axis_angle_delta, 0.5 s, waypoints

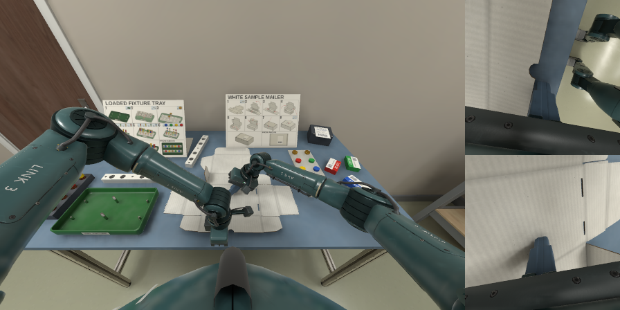R 516 6 15, 0 51 -86, 0 86 51, 0. L 334 36 13, 0 0 -100, -100 1 0, 0. Base. Head 0 40. Camera 111 -1 563, 77 0 -64, 0 -100 0

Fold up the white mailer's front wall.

right position: -0.2 0.0 -2.0; rotation: -0.90 0.44 0.03 1.1; gripper: 0.0
left position: 1.6 0.1 0.7; rotation: 0.00 -1.00 -0.01 5.3
base: 0.0 0.0 0.0
